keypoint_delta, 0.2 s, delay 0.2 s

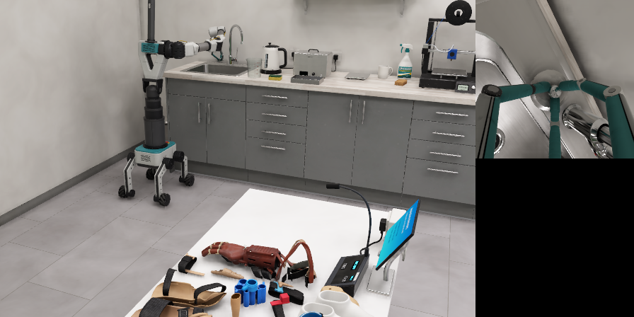R -153 708 4450, 18 86 47, 96 -25 10, 15, tips 0 -14 198, 12 7 199, -11 7 199. Base. Camera 930, 0 35 94, 100 0 0

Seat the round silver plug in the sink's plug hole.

R488503402514496501486503498t500511497i485491494m514491494 B500500500
